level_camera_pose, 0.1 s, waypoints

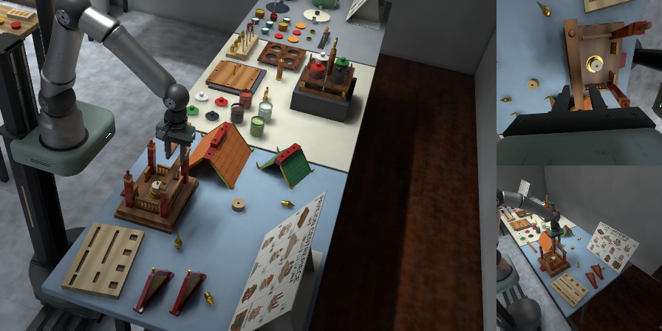R -124 1073 1231, 0 100 0, -96 0 28, 36. Base. Camera 2149, 6 66 75, 100 -10 0
R469768558500600500404500528036 B500500500

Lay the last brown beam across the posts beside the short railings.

R468765574500600499404500528036
